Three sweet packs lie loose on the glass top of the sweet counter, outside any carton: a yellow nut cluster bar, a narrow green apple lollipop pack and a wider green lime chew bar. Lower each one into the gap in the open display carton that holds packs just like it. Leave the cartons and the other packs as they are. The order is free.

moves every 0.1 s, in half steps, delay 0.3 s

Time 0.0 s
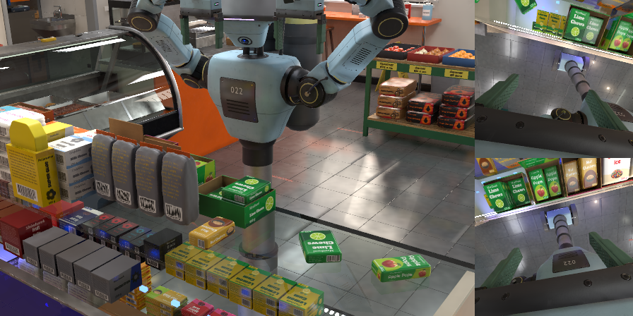C520 R475567670501600499420501560110e429549717 L538565628500600500420500560110e599547652

hold
L501500497500498500500
L509498488498492505500
L524496472495480510500
L540496452493466517500
L558498435493456524500e547538502
L575504418494444530500e556550503
L587514405495434534500e561564500
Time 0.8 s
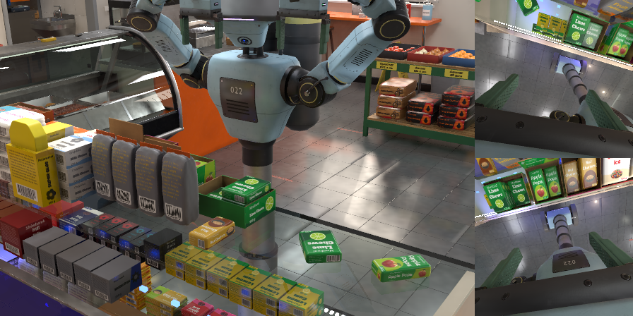C520 R475567670501600499420501560110e429549717 L542564624495600497414497551110e603551652

L599528395498428537500e559578494
L605546389503424537500e553590488
L603570383507422538500e544598480
L591590381513422536500
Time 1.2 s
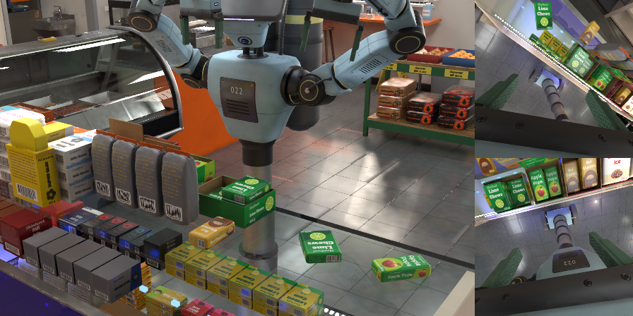C520 R475567670501600499420501560110e429549717 L559566605475596486403476509110e616564651

L573608383518426534500
L549622385521430529500e496608453
L519626391521438522500
L490620400521446518500e466582451
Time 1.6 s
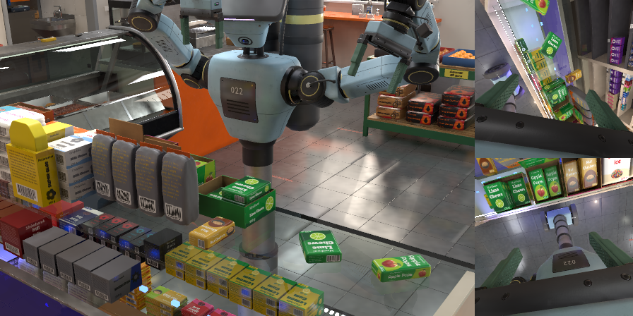C520 R475567670501600499420501560110e429549717 L582586577459587473430451448110e623587645

Re496494501 L466610410519452512500e455570446
L450594420515460507500e448556448
L440574432510468505500e447540453
L440556443507472502500e450528460
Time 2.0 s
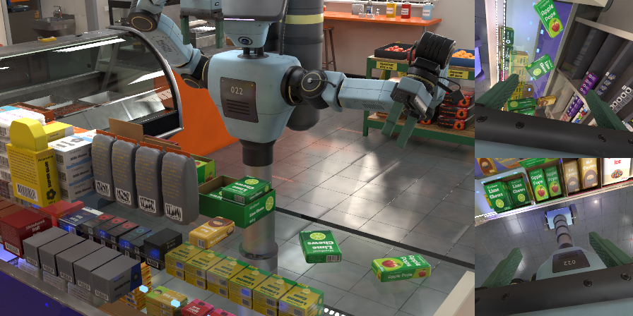C520 R475567670501600499420501560110e428548717 L583610557457585470463453420110e616606634

L444540456506478500500e453520468
L454526467504484499500e462512477
L469516477499490498500
L483508489
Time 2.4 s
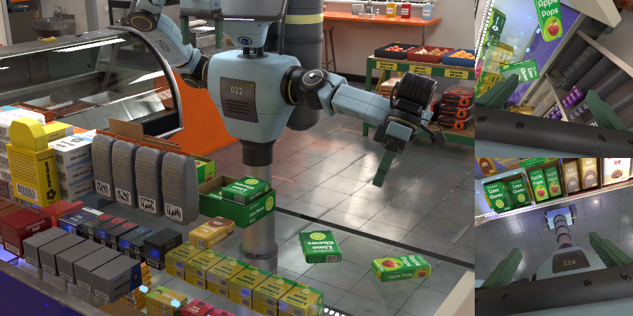C520 R475567670501600499420501560110e429549717 L569626542463587468485460409110e604613624

hold
L500500500500500500500
hold
hold
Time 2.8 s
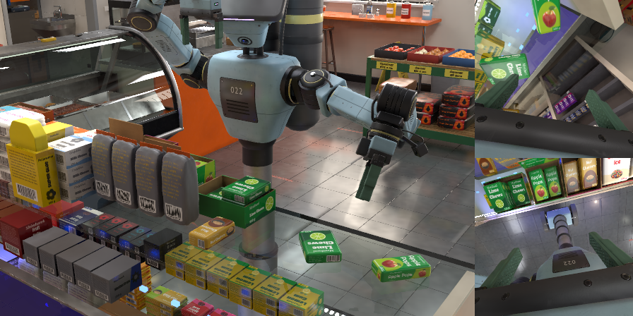C520 R475567670501600499420501560110e429549717 L565628539465587466489460409110e601614622

R488500508e490494514 L504502499501500496500
R475502519e478488533 L511506496500500489500
R457504534e466484552 L517510494502500482500
R441506544e457484570 L521516493502498476500
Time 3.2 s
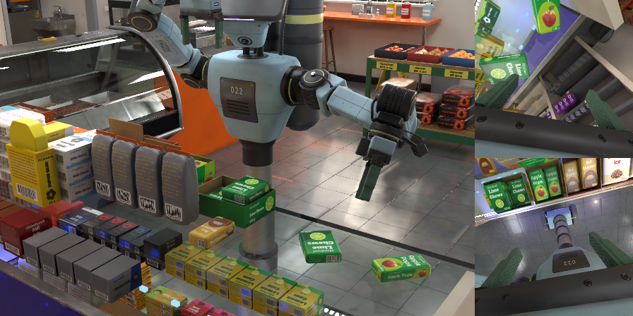C520 R474568671501600500420501560110e428548718 L565629539466588467489461409110e600614622

R428510553e452486587 L524526489502498470500
R422516561e447496591 L526532491503498465500
R419522565e441512585 L525534491504498464500
R418524563e447518584 L525534493506498464500
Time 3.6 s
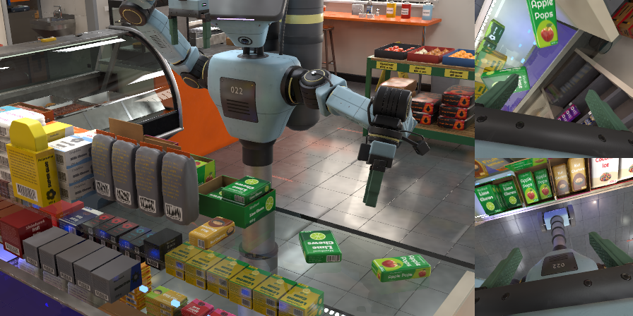C520 R460570681500600499420501560110e419545733 L570634537486594468482466408110e597613620

R418528561e451526583 L523534492506498462500
R422530561502500499500e452536574 L523534494506498464500
R422532561e453546570 L521534495506498464500
R419532560e456550568 L523534494506498464500
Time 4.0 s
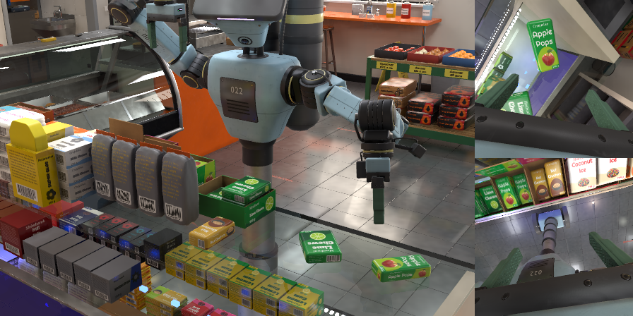C520 R444575694501600499420501560110e406549752 L575640535509596472476475406110e592614617

R419532560e463552570 L521532495509500465500
R423530559e475544574 L521530495509498465500
R430526554e484540567 L520528495508498469500
R442522546e486538551 L518522496506498475500e474496492
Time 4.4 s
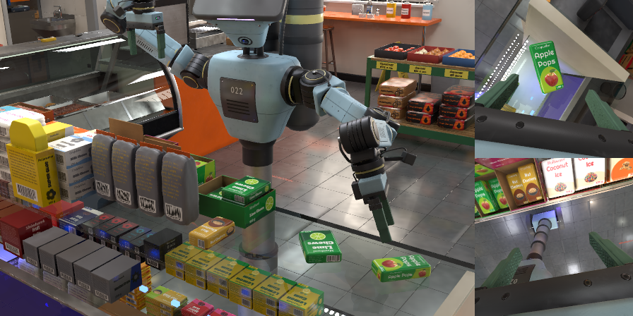C520 R426582707501600499420501560110e397560768 L580647534535591478471488405110e585615615

R458516532e490530533 L513516495504500482500e481492494
R473510520e497518522 L508510497502500489500e486496496
R487504511 L504506499502500493500e493498498
hold
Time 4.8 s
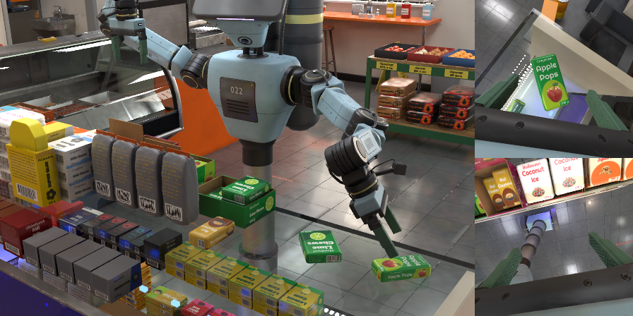C520 R413587717501600499420501560110e394568780 L584652533553583483471499404110e579614613

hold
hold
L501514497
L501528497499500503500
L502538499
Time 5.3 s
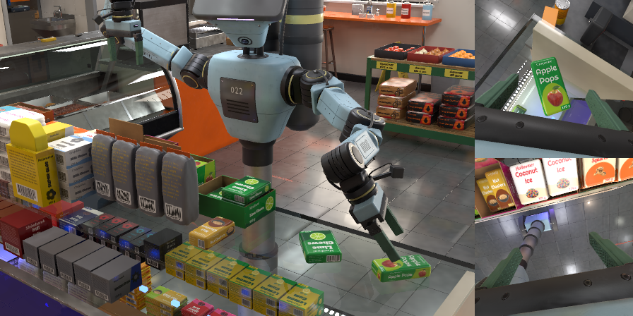C520 R411588718500600499420501560110e394569782 L584653533555582484471500404110e578614613

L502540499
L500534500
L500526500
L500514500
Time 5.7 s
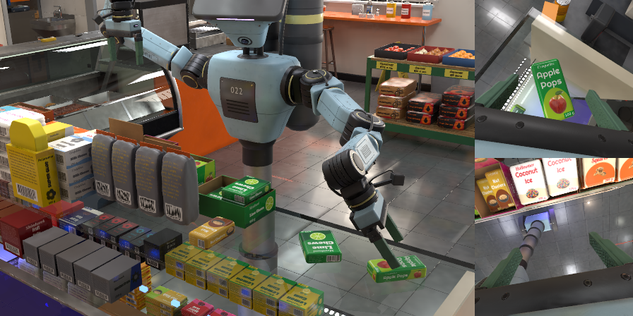C520 R411587718500600499420501560110e394569782 L585659533554582483471500404110e578617613

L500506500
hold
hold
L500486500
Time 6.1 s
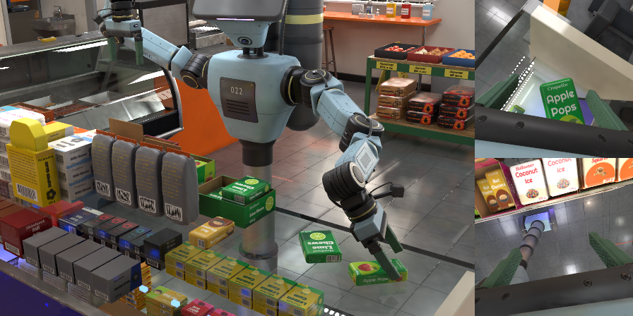C520 R411587718500600499420501560110e394569782 L585664533554582483471500404110e577619613

L497470499
L483458495500504500500
L469450492502510499500
L457452487501512497500
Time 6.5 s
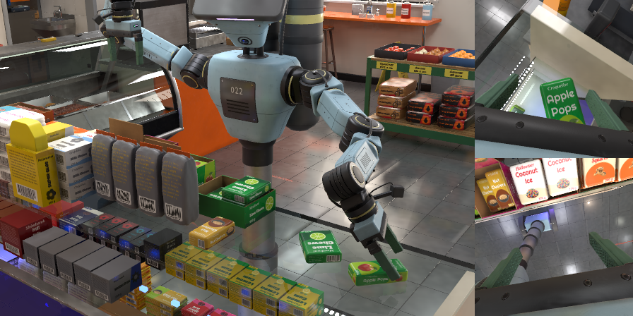C520 R411587718500600499420501560110e394569782 L585661533554582483471499404110e577617613

L453466487499514498500
L462490488500512500500
L478510491500508500500
L490512497
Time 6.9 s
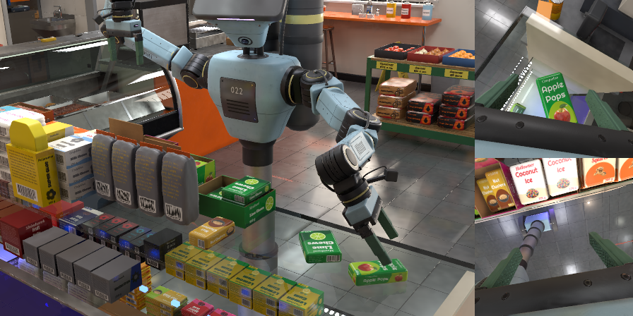C520 R411588718500600499420501560110e394569781 L576652530553582479463500407110e573613612

hold
hold
hold
L502514499
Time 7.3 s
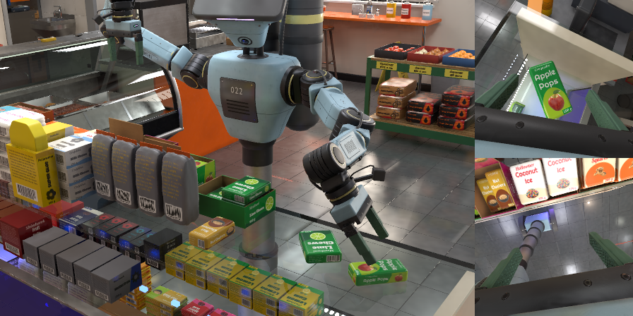C520 R411587718500600499420501560110e394569782 L573653529553582477460500408110e571614611

L502530499
L500538500
L501540502
L500536500
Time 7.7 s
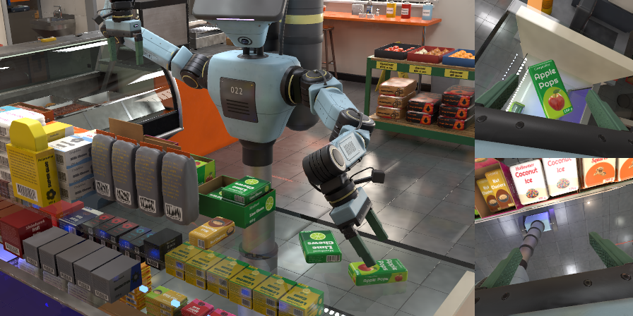C520 R411587718500600499420501560110e394569782 L573656529553582477460500408110e571615611

L500526500
L498514501
hold
hold
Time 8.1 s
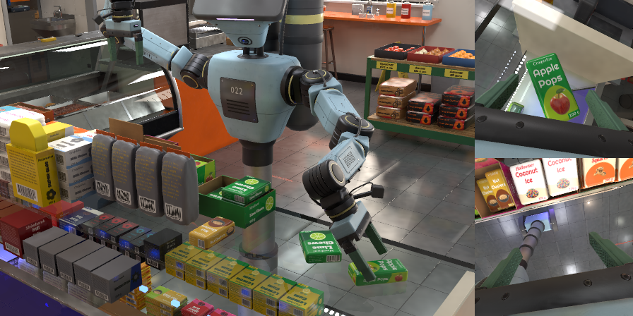C520 R411587718500600499420501560110e394569782 L573663529553582477460500408110e571618612

hold
L502500499500500500460
L502500499500500500460
L500500500500500500460
L500500500500500500460
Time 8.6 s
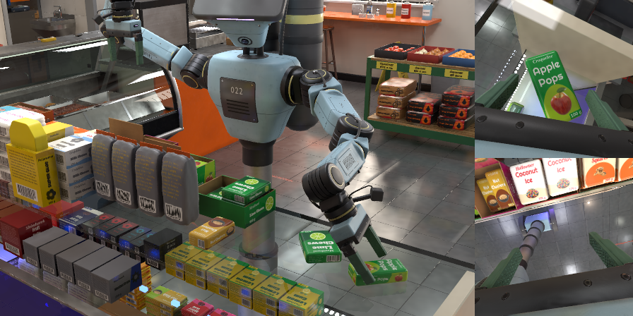C520 R411587718500600499420501560110e394569782 L573664529553582477460500408102e571618612

L500500500500500500490
L500500500500500500460
L500500500500500500460
L500500500500500500460
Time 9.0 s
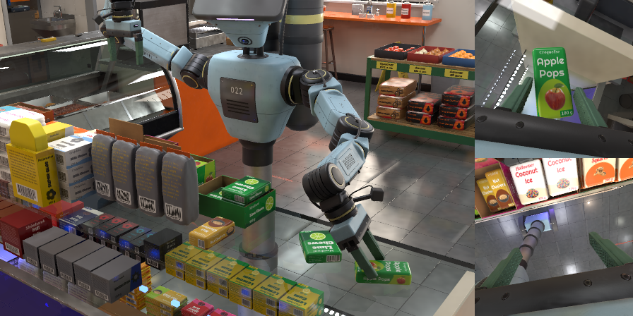C520 R411588718500600499420501560110e394569782 L573664529553582477460500408062e571618612

L500500500500500500490
L500500500500500500490
L499492503501500502490
L499480504501502502500
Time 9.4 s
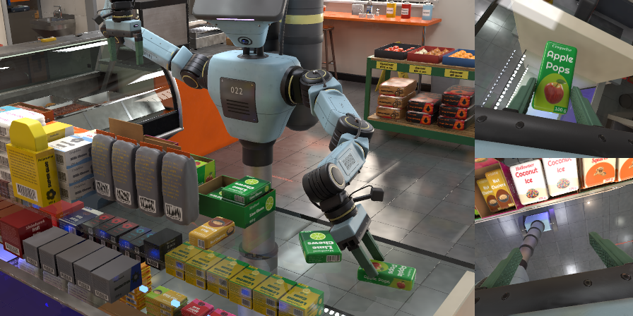C520 R411588718500600499420501560110e394569782 L573664529553582477460500408056e571618612

L493466517503506501500
L484460540505514502500
L478458563508520506500
L469456581513526506500
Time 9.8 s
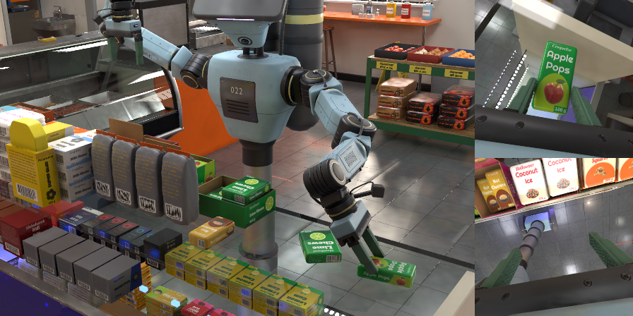C520 R411588718500600499420501560110e394569782 L573660531551583477458501409056e574617612

L461456588513530506500
L455460590512530504500
L451464589512530504500
L448468588513530506500
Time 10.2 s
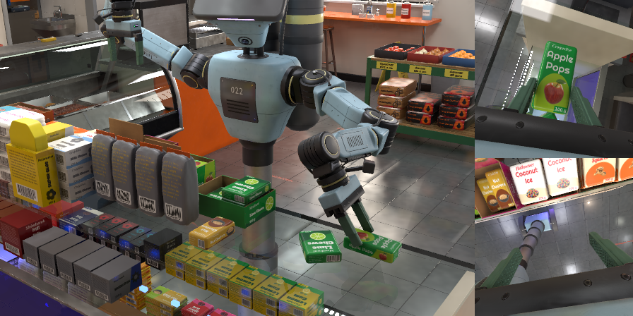C520 R411587718500600499420501560110e394569782 L565650549542587473439505421056e591615617

L447470589511530507500
L445472590510530505500
L442474588510530505500e507480502
L438474588508532506500e499474498
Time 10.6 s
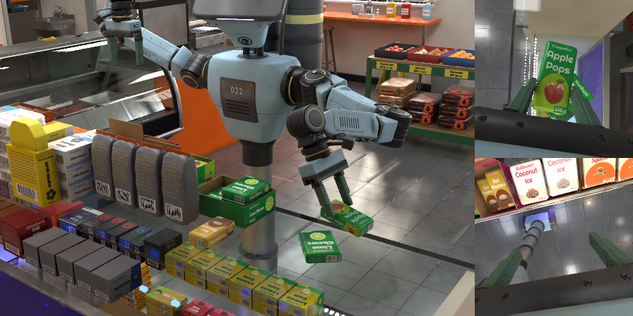C520 R411587718500600500420501560110e394569781 L553643568531590471422507438056e598613620

L437476586506532504500e496474495
L437480586506532504500e488476491
L434480585506532504500e478486486
L433480585506532504500e468486482
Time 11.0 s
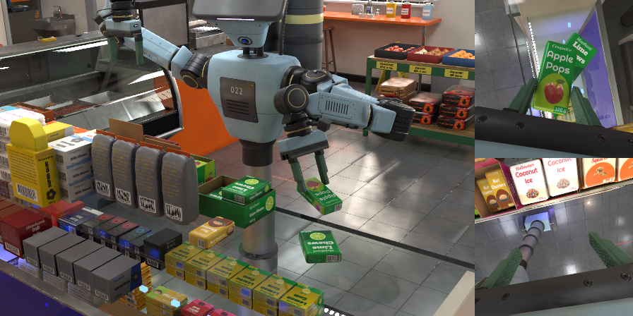C520 R411588718500600499420501560110e394569782 L540637587521593469409507459056e598608620

Re501498502 L430482584504532505500e462474482
L429484582504532505500e458460483
L427486583502532506500e450452484
L427486583501532504500e443446484
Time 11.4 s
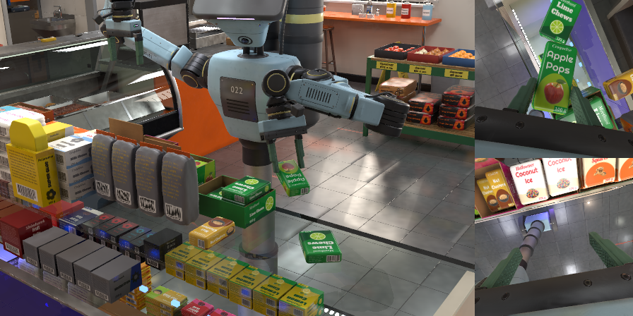C520 R411588718500600499420501560110e394569782 L527634603512594467402505479056e592604617

L425486582501534504500e435436489
L422488580499534504500e426446490
L422490579499532504500e416464489
L421492577499532504500e411454500
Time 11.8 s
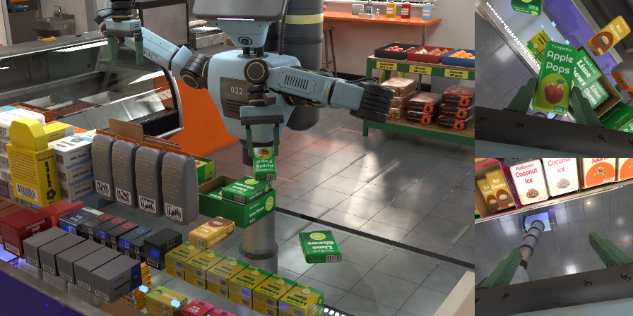C520 R411588718500600499420501560110e394569782 L509630623499594466400502507056e579592614

L420492573498532505500e409454507
L417494572495532504500
L413496567495532504500
L409500562495532504500
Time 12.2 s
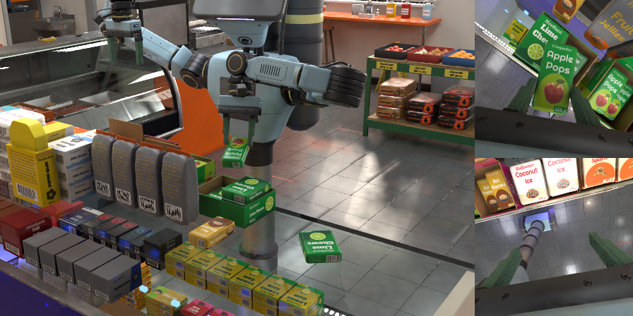C520 R411588718500600500420501560110e394569782 L494629638490593466404500528056e560582613

L413504548493530505500
L420508531493526505500
L435510514495522504500
L455508503497516503500
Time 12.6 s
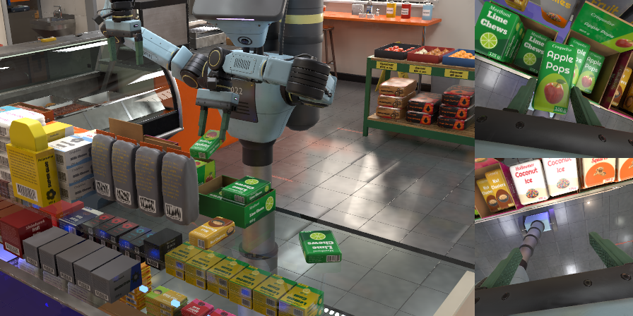C520 R411588718500600499420501560110e394569782 L472629652479591465414500552056e538580617

L473506497499508503500
L489502498
hold
hold
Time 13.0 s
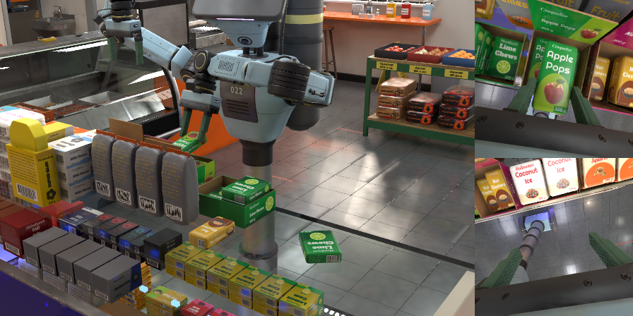C520 R411588718500600499420501560110e394569782 L464631653474590466420500560056e531582619

hold
L491502499498500501500
L480504498e487494507
L468508501
L461510503
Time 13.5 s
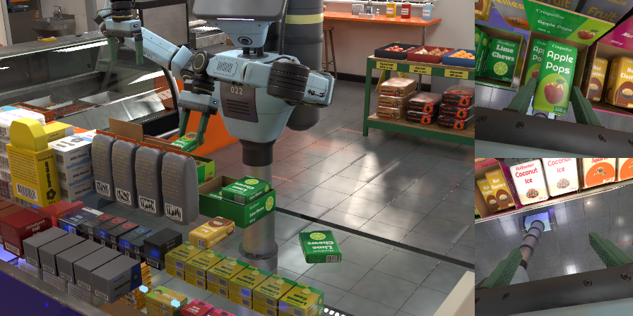C520 R411587718500600499420501560110e394569782 L462631652474590465420499560056e530582619

L467518503
L481524500
L494530500
L500530500
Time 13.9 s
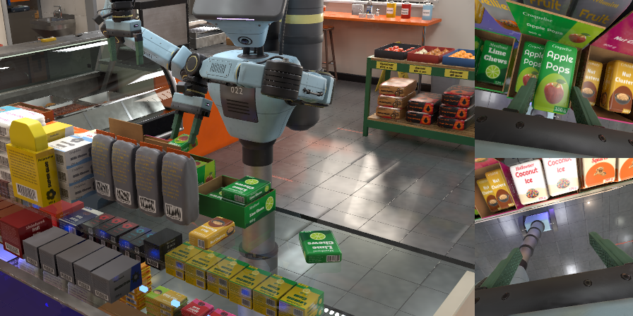C520 R411588718500600499420501560110e394569782 L456633653474590465420500560056e524583621

L500530500503500503500
L500528500505500507500
L502522499505500509500
L502514499508500510500
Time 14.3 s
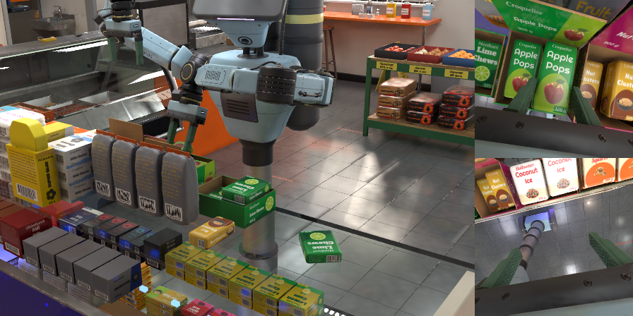C520 R411587718500600499420501560110e394569782 L454641653473590466420498560056e524587620

L502506499
hold
hold
L500500500500500500510
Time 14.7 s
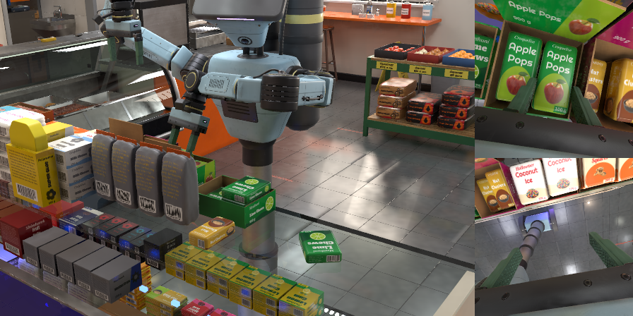C520 R411587718500600499420501560110e394569782 L454644652468590470420491559056e527590618

L500500500500500500505
hold
hold
hold
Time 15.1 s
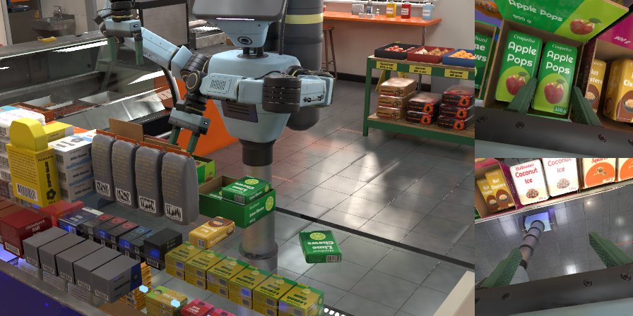C520 R411588718500600499420501560110e394569782 L454644652467590470420491560066e527590618

L498490501497500497500
L500476500495498491500
L508460493496496489500
L521452480499494490500
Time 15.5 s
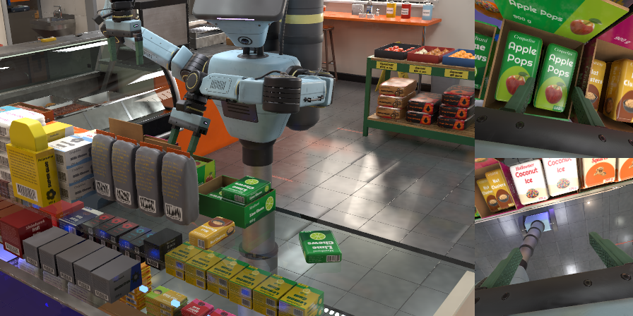C520 R411588718500600499420501560110e394569782 L454644652468590469420492559061e526589619

L542460457504490494500
L563474439510486499500
L575488429510486499500
L576498427510486499500
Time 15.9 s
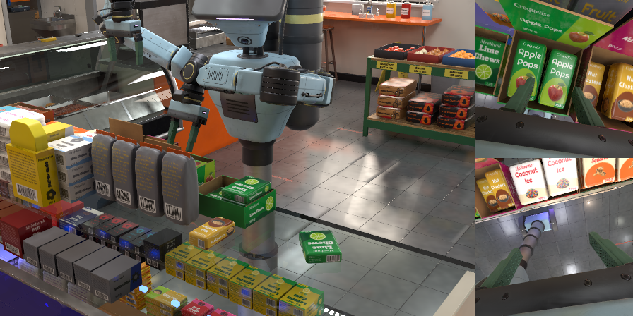C520 R411588719501600499420501560110e394569782 L459635648476591467417498556061e530584618

L575504429512486498500
L573506430512486498500
L574510427511484496500e596518496
L576512427509484497500e592516503
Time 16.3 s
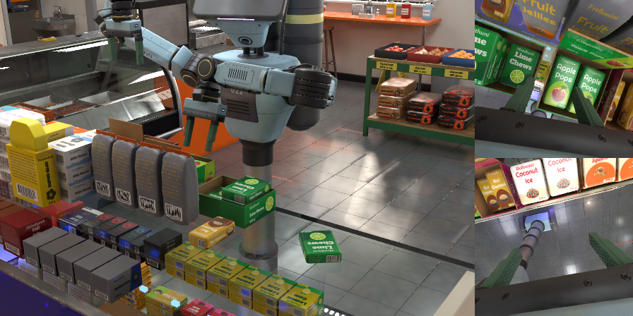C520 R411587718500600499420501560110e394569782 L474633634479594472412495547061e553588612

L575512429509486497500
L575516429509484497500
L572516428509484497500
L572518428511484496500
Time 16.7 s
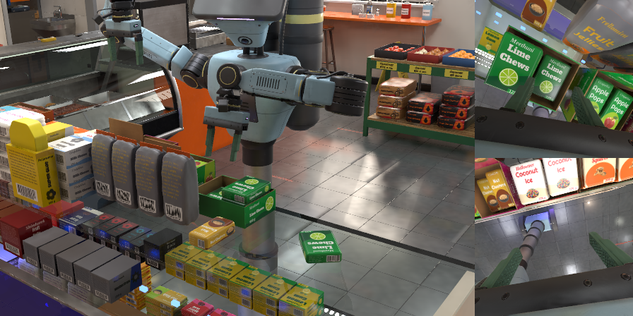C520 R411588718500600499420501560110e394569782 L491635618484596478407493536061e574592612

L572518428509484495500
L574518427509484495500
L575520429509486495500
L573520430509486495500e538508516
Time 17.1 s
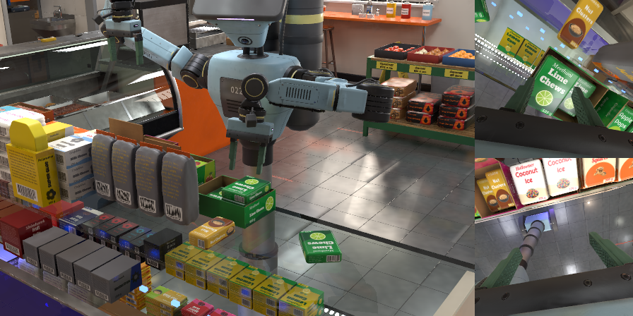C520 R411587718500600499420501560110e394569782 L507639602488598485403492524061e588597616

L573522430509484495500e528506513
L573524430507484495500e521504512
L571526430507484495500
L567526432507484495500
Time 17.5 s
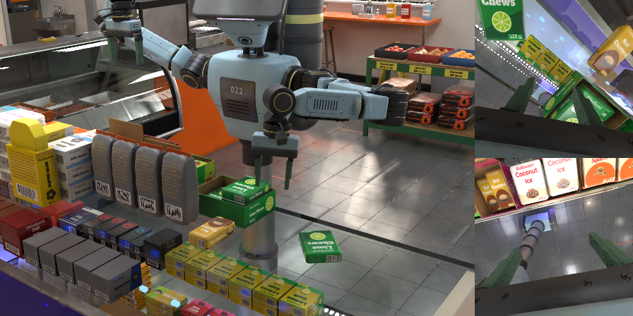C520 R411587718500600499420501560110e394569782 L524643586493599491401495513061e596600620

L562530440506486494500
L551528452504490494500
L535524466503492497500
L522518477503494497500
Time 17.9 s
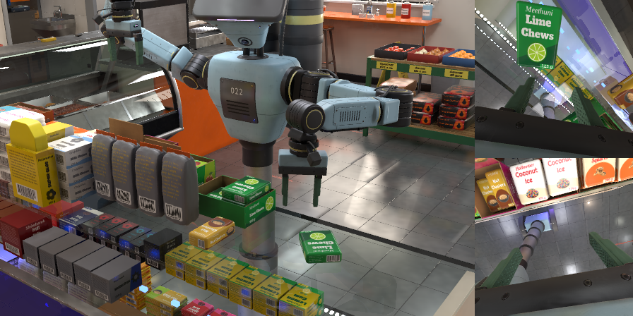C520 R411587718500600499420501560110e394569782 L539649572497600497400497500061e598602620

L511510490
hold
hold
hold
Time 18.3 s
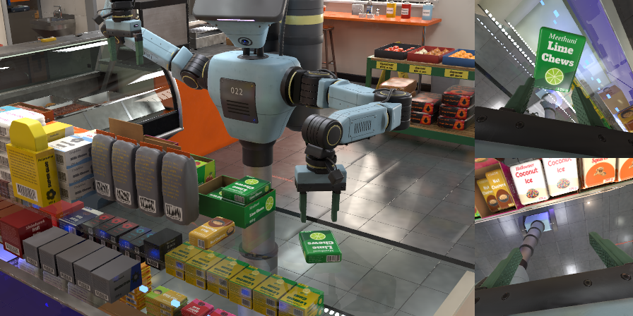C520 R411587718500600499420501560110e394569782 L547654565500600501400500495061e597603620

L497506499498498501540
L497514499498498501540
L497518499500498500540
L497518499501498502533
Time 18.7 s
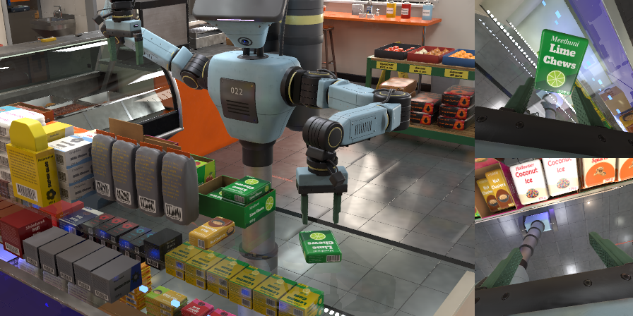C520 R411587718500600499420501560110e394569782 L547654565500600500400500495061e597603620

L496518499
L498518501
L497520499
L497522499
